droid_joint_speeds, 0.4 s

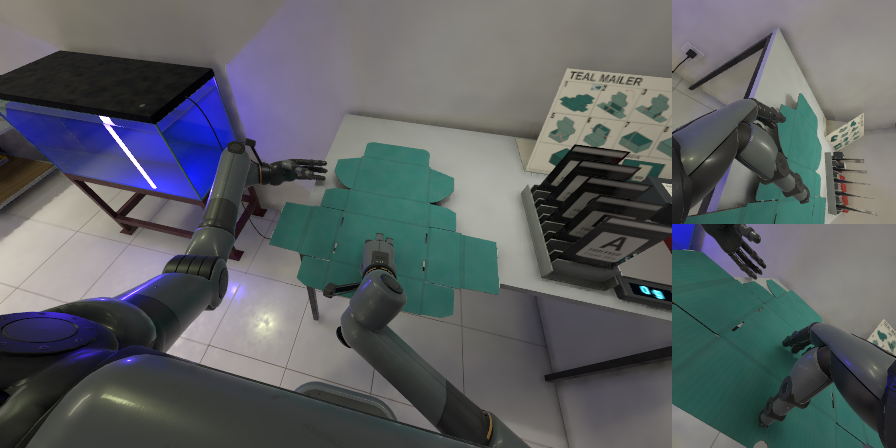R joints 3 18 -59 114 -34 -74 62, 448 6 794, 25 0 -97, 97 4 25, 96, tips 17 -13 122, 29 106 124, 6 107 125, -18 107 121. L joints 32 17 18 60 81 -75 36, 680 208 863, -3 -100 6, -87 6 50, 96, tips 17 13 122, 29 -106 124, 6 -107 125, -18 -107 121. Torso joints 621. Base. Camera 123 17 1368, 59 14 -79, 23 -97 0

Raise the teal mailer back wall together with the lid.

[-0.11, 0.16, -0.13, -0.18, -0.71, 0.37, 0.56, 0.00, 0.000, 0.000, 0.000, 0.000, 0.000, 0.000, 0.000, 0.000, 0.000, 0.000, 0.000, 0.000, -0.08, -0.10, 0.01, 0.13, 0.02, 0.05, 0.06, 0.00, 0.000, 0.000, 0.000, 0.000, 0.000, 0.000, 0.000, 0.000, 0.000, 0.000, 0.000, 0.000, 0.000, 0.000, 0.000, 0.000]
